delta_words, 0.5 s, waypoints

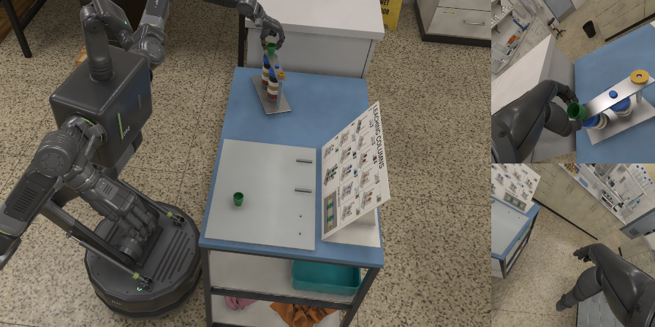R -239 856 563, 0 100 0, 95 0 -32, 96, tips 15 -12 123, 21 106 124, 4 106 125, -13 107 122, -28 104 102. L 140 1063 1538, 0 100 0, -97 0 -24, 32, tips 15 -23 124, 24 -70 125, 6 -70 125, -10 -43 56, -22 -42 51. Base. Camera 1283, 3 76 65, 100 -3 0

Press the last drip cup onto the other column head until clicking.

R right 1 away 1 tipaway 0 L right 1 up 1 near 1 tipaway 0 open 7t500504500i500496500m500496500r500503505l500500503 B499500500
